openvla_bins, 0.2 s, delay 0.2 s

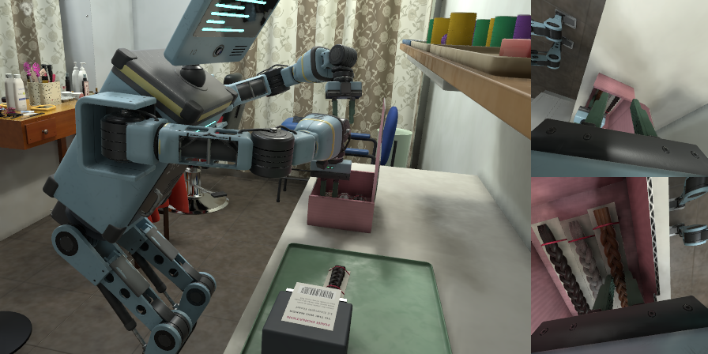R 181 68 1307, -4 95 30, -97 -10 20, 20. L 254 -185 1469, 0 100 -3, 100 0 3, 40. Base. Camera 484, 4 -95 -31

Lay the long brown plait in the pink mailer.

128 129 128 128 128 128 76 128 128 128 128 128 128 93 128 128 128
